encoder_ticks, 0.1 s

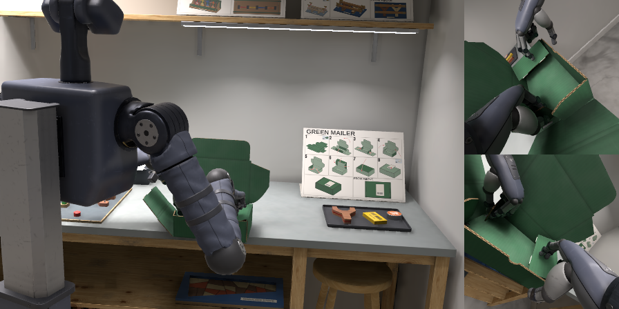R joints 3 30 -20 121 9 -66 17, 500 -206 919, 23 -9 -97, 94 26 20, 71, tips 15 4 124, 24 90 126, 7 90 125, -10 39 64, -21 40 58. L joints 54 24 -76 86 62 -49 -14, 535 -15 884, 9 3 -100, -34 94 0, 0, tips 17 -39 124, 25 -52 126, 6 -49 124, -10 -43 56, -22 -42 51. Torso joints 787. Base. Camera -881 -865 1504, 88 42 -23, 44 -90 3
2086,2388,1816,3423,2150,1302,2236,71,15,4,124,24,90,126,7,90,125,-10,39,64,-21,40,58,2666,2316,1186,3021,2748,1492,1883,0,17,-39,124,25,-52,126,6,-49,124,-10,-43,56,-22,-42,51,787,0,0,2048

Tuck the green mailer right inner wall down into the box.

2135,2502,1802,3375,2388,1376,2085,83,15,-2,124,24,95,125,6,97,125,-10,40,65,-21,40,59,2666,2314,1186,3016,2754,1493,1877,0,20,-78,101,18,-31,115,5,-35,114,-10,-43,56,-21,-41,52,787,0,0,2048
